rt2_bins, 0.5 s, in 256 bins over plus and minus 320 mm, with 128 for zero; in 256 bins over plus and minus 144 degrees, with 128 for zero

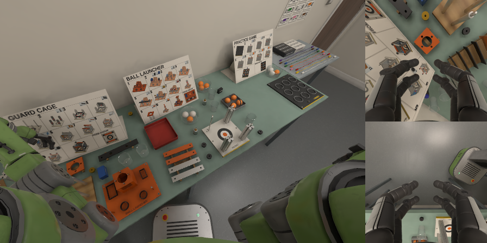R 228 -612 190, 0 0 -100, -47 88 0, 29, tips 19 -23 146, 18 23 147, -18 23 147, -18 -23 147. L 392 575 176, 0 -1 -100, -94 33 0, 29, tips 18 23 146, 18 -22 147, -18 -22 147, -18 23 147. Base. Camera 105 -5 739, 58 -4 -81, -6 -100 0

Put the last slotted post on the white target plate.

0 128 128 128 128 128 128 195 128 128 128 128 128 128 128 128 128 128 128 128 107 181 126 128 128 128 195 128 128 128 128 128 128 128 128 128 128 128 128 128 128 128
